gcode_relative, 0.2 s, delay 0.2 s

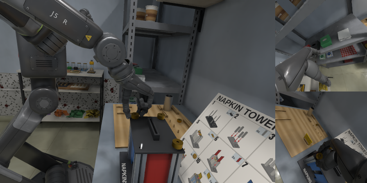R 246 -480 190, 0 -1 -100, 99 17 0, 30, tips 15 24 124, 24 69 125, 6 70 125, -10 40 66, -22 40 59. L 337 425 401, 0 0 -100, -100 0 0, 96, tips 15 12 123, 21 -106 124, 4 -106 125, -13 -107 122, -28 -104 102. Base. Camera 39 -859 399, 46 83 -30, 88 -46 9

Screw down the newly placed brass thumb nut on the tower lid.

T1 G91 G1 X0.4 Y-0.2 Z-0.2 A0.0 B0.0 C3.8 S16.0
T1 M100 (thumb) 0.1 2.4 0.0
T1 M100 (index) 0.0 -3.6 0.1
T1 M100 (middle) 0.0 -3.6 0.1
T2 G91 G1 X0.1 Y-0.4 Z0.1
